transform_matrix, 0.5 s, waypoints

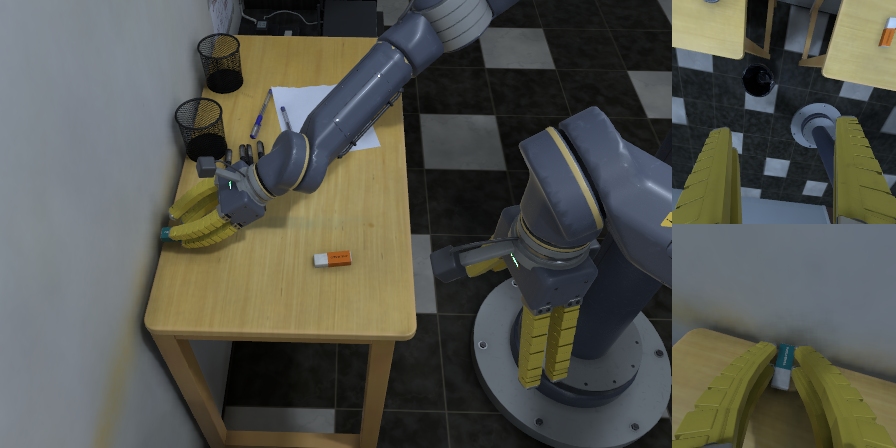R 914 -184 33, 85 -14 -50, -16 -99 0, 21. L 585 236 233, 0 0 -100, -9 -100 0, 110. Camera 874 467 809, -21 -58 -79, -94 34 0
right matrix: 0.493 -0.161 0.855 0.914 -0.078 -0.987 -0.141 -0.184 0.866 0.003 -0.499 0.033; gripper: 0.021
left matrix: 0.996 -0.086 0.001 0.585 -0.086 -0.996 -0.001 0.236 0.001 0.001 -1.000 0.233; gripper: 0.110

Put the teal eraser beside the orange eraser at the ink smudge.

right matrix: 0.492 -0.159 0.856 0.898 -0.078 -0.987 -0.138 -0.180 0.867 0.002 -0.499 0.050; gripper: 0.017
left matrix: 0.996 -0.086 0.000 0.585 -0.086 -0.996 0.000 0.237 0.000 0.000 -1.000 0.233
